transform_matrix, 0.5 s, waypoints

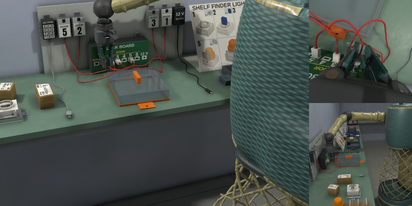R 872 71 75, 0 0 -100, 32 95 0, 17. Camera -577 1006 780, 68 -56 -46, -63 -77 1
matrix: -0.947 0.322 -0.003 0.872 0.322 0.947 0.001 0.071 0.003 0.000 -1.000 0.075; gripper: 0.017

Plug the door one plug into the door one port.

matrix: -0.946 0.325 0.005 0.876 0.325 0.946 0.002 0.069 -0.004 0.004 -1.000 0.066; gripper: 0.000
